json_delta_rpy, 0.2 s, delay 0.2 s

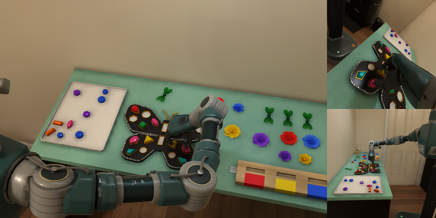R 522 -264 823, 0 3 -100, -26 97 2, 20, tips 16 22 124, 15 71 125, 6 43 74, -10 41 65, -22 40 58. Base. Camera -218 -618 1967, 57 31 -76, 44 -90 -4

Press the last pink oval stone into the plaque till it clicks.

{"arm": {"position": {"x": -0.6, "y": 0.2, "z": -1.5}}}
